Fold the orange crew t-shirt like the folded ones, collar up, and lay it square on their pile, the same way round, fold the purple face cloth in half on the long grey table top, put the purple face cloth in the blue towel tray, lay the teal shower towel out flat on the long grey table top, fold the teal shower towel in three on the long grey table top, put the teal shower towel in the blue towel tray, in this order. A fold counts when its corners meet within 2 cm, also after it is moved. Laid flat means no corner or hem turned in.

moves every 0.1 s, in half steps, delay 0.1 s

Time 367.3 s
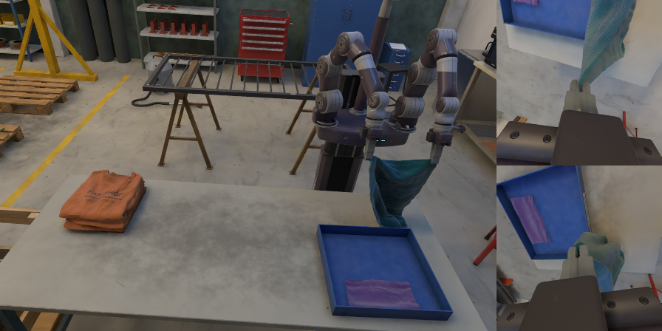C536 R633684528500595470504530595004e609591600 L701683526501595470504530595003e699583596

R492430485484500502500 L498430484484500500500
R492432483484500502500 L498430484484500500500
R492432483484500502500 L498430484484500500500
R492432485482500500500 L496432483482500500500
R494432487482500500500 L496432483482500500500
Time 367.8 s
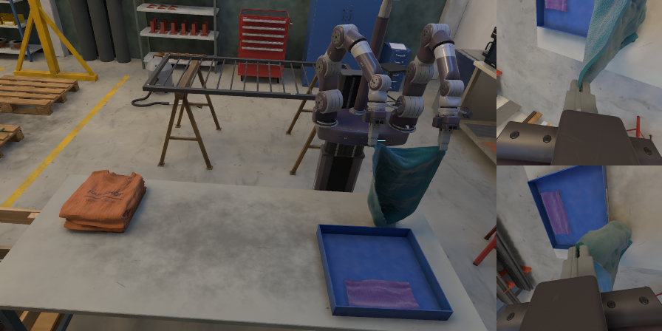C536 R631665524500590456504544590004e605586609 L701664521501590456504544590003e699582609

R492430485482500502500 L496430483482500500500
R492430485482502502500 L496430483480500502500
R492432485480502502500 L496430483480500502500
R494432485480500502500 L496430483480500502500
R494430485480500502500 L496430485480500500500
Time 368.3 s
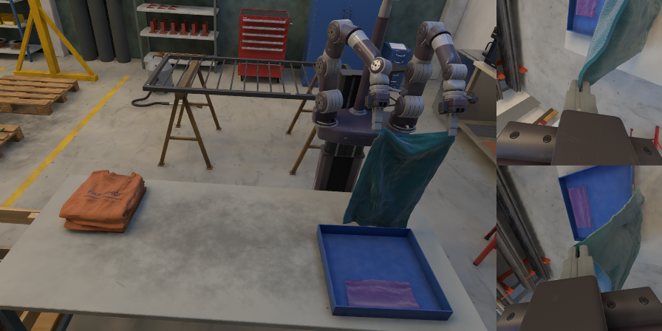C536 R629646520499581441504559581004e602584616 L700646517500581441504559581003e699582618

R494430485480500502500 L496430485480500500500
R492430485480500502500 L496430485480500502500
R492430487480500500500 L496430485480502502500
R493430489480502500500 L496430487480502502500
R493432489482502502500 L496430487480500502500
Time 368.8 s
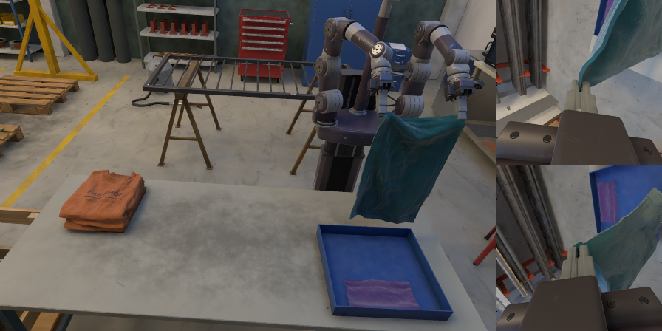C536 R628629516498570428503572570004e600584620 L699629513500571429504571570003e699583623

R493432489482500502500 L495430489480500500500
R493428489482500500500 L495430489482500500500
R493428491482500500500 L495430489482500502500
R493430491482500502500 L497432490480500502500
R495438491482500500500 L497436492482500502500
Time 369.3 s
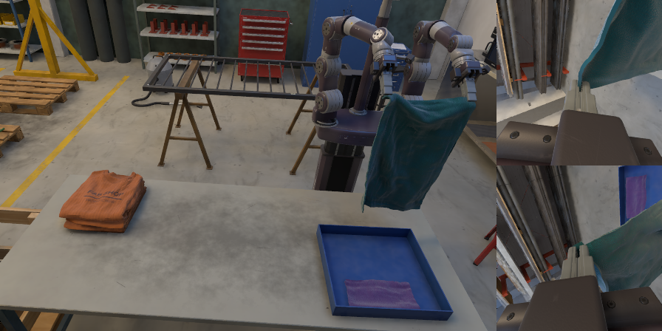C536 R626611513498557418503582557004e598584623 L698610510499558418503582557003e699584626

R495448493484500500500 L497446494484502500500
R497460496490500501500 L497462496488502501500
R498476498494500501500 L498476498
R498488498496500500500 L500488498
L500496498498500500500
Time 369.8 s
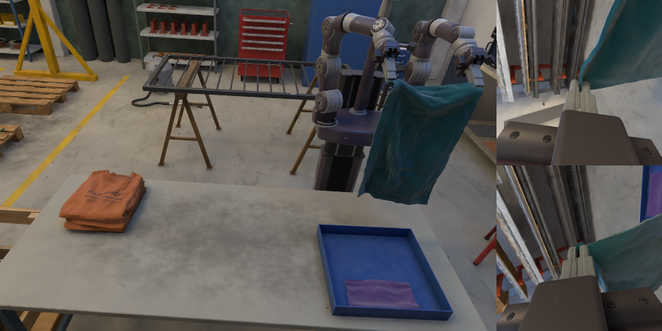C536 R625598511497547412502588547004e598584624 L697598509498547412503588547003e699584627

hold
R500500502
hold
hold
hold
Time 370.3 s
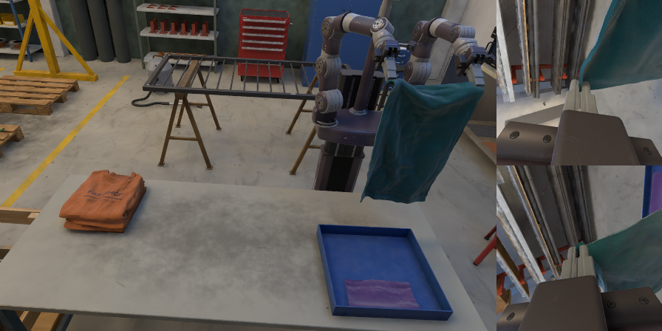C536 R625598511498547412503588547004e598584624 L697598508498547412503588547003e699584627

hold
hold
hold
hold
hold
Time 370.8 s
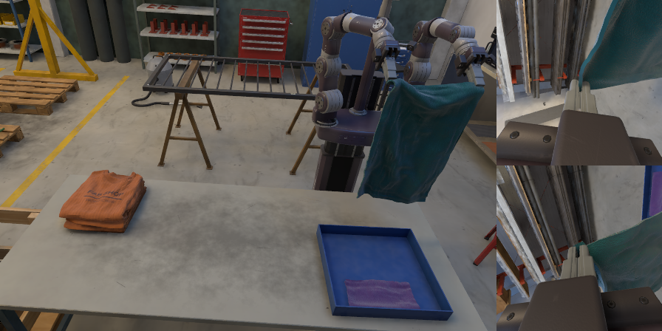C536 R625598511498547412503588547004e598584624 L697598508498547412503588547003e699584627

hold
hold
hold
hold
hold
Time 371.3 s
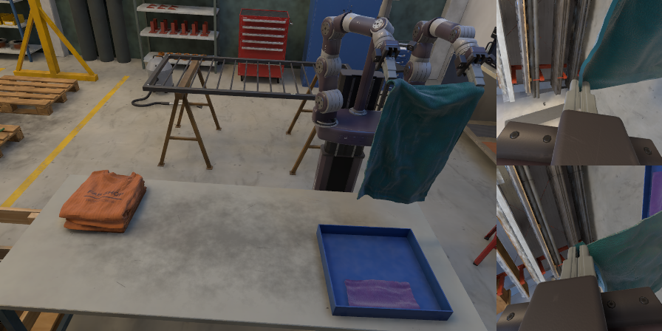C536 R625598511498547412503588547004e598584624 L697598508498547412503588547003e699584627

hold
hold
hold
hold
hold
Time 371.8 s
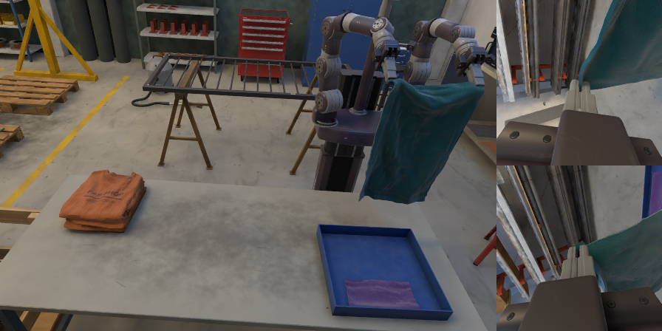C536 R625598511498547412503588547004e598584624 L697598508498547412503588547003e699584627

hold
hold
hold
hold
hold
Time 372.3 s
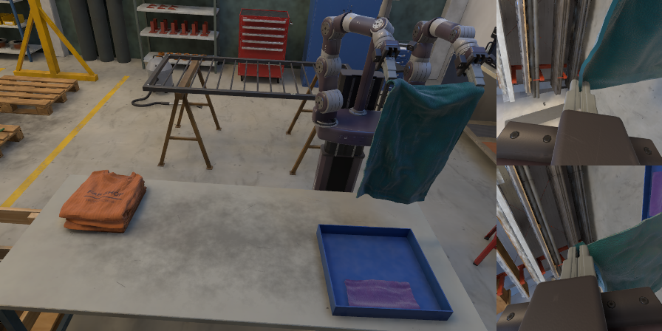C536 R625598511498547412503588547004e598584624 L697598508498547412503588547003e699584627

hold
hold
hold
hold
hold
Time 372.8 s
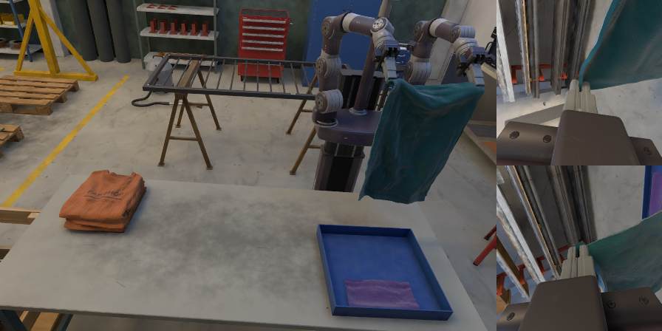C536 R625598511498547412503588547004e598584624 L697598508498547412503588547003e699584627

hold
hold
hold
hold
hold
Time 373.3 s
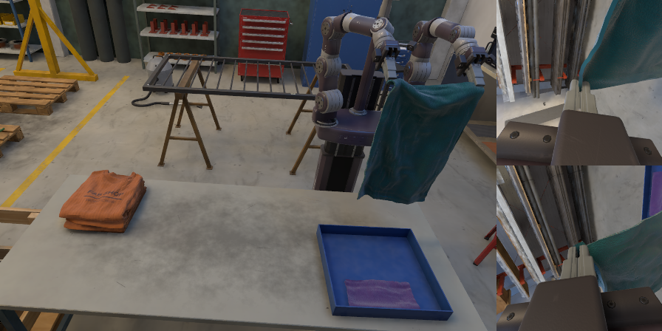C536 R625598511498547412503588547004e598584624 L697598508498547412503588547003e699584627

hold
B500498500
B501492500
B502483500
B504474500
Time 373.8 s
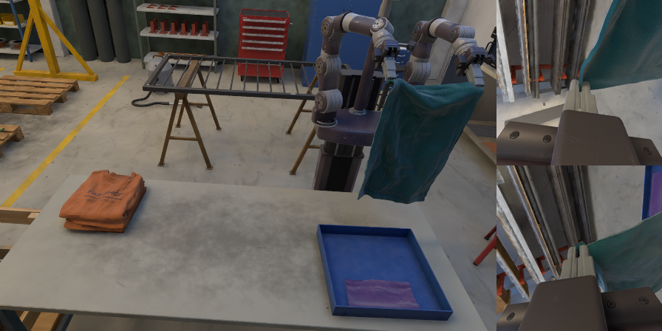C536 R624598511497547412502588547004e594584624 L695598508497547412503588547003e696584626

B505466500
B506459500
B507452501
B508445501
B509441500
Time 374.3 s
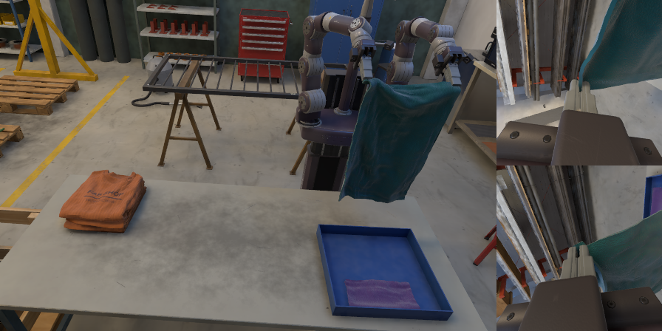C536 R599598509498547412502588547004e571584622 L670598506498547412503588547003e672584624

B509437500
B510433500
B510431501
B510431501
B510431500
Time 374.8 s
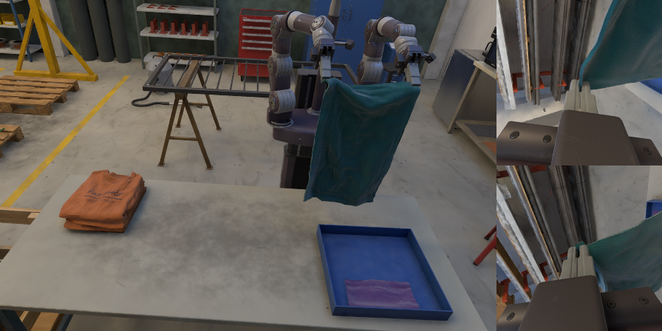C536 R562598505498547412502588547004e534584617 L634598502498547412503588547003e636584620

B510433500
B509435500
B508439501
B508444501
B508450500
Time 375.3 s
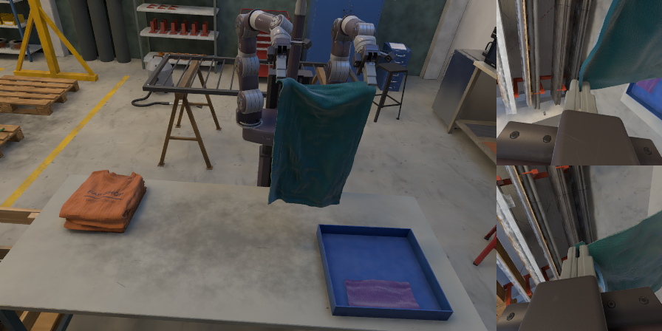C536 R527598501498547412503588547004e500584614 L599597498498547412503588547003e601584617

B507457500
B505464500
B504472500
B503480500
B501489500
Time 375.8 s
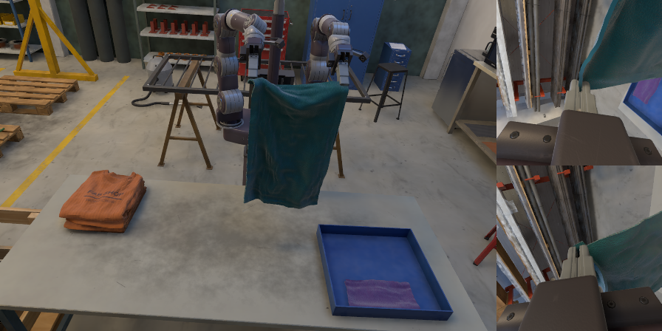C536 R509598499498547412503588547004e482584612 L580597496498547412503588547003e583584615

hold
hold
hold
hold
hold
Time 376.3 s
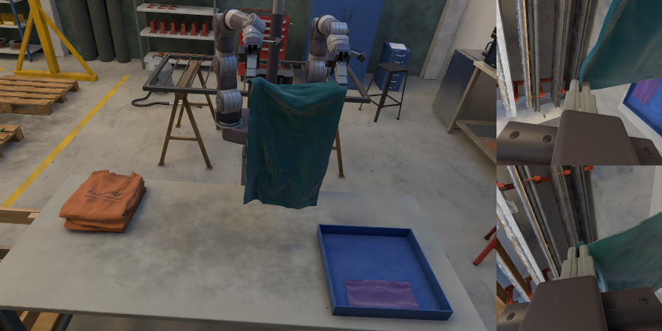C536 R509598499498547412502588547004e481584612 L581598497498547412503588547003e582584615

hold
hold
hold
hold
hold
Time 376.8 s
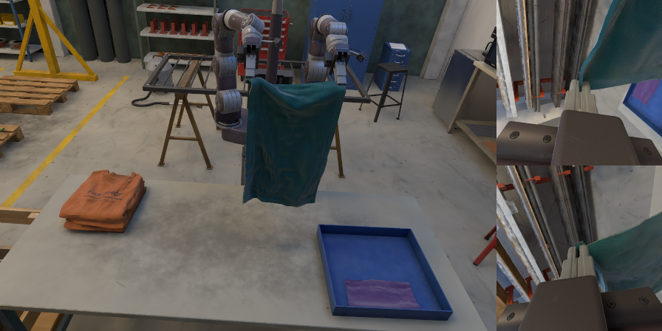C536 R509598499498547412502588547004e481584612 L580598496498547412503588547003e582584615

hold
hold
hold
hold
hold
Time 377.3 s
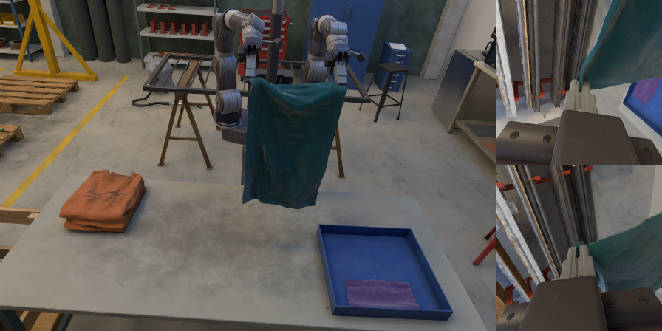C536 R509598499498547412502588547004e481584612 L580598496498547412503588547003e582584615

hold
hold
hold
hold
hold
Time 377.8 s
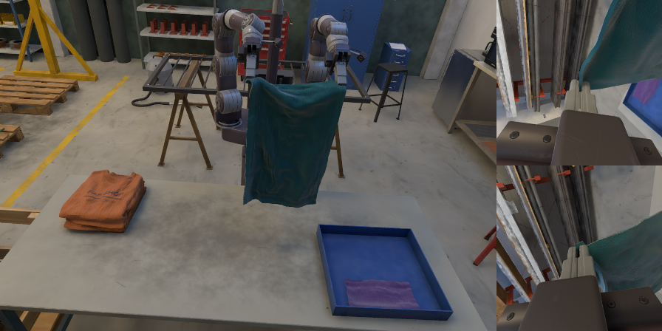C536 R509598499498547412502588547004e481584612 L580598496498547412503588547003e582584615

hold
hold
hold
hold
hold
